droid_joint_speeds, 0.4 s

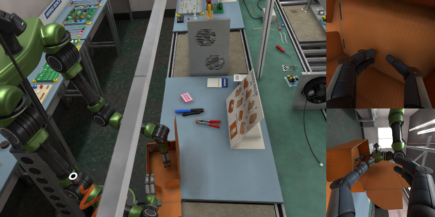R joints 19 13 70 49 -104 -113, 491 -142 146, -11 99 5, -4 -6 100, 60, tips 0 -39 145, 12 38 147, -12 38 147. L joints -19 15 77 -15 -102 -55, 536 45 27, 12 -36 -93, -28 89 -37, 23, tips 0 20 145, 12 -20 146, -12 -20 146. Torso joints 713. Base. Camera 751 -872 1342, -15 71 -69, 99 10 -11

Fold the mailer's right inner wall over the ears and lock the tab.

[-0.05, 0.00, -0.14, 0.10, 0.11, -0.07, 0.52, 0.000, 0.000, 0.000, 0.000, 0.000, 0.000, 0.000, 0.000, 0.000, 0.00, 0.00, 0.00, 0.00, 0.00, 0.00, 0.65, 0.000, 0.003, 0.000, 0.000, 0.000, 0.000, 0.000, 0.000, 0.000, 0.000, 0.000, 0.000, 0.000]
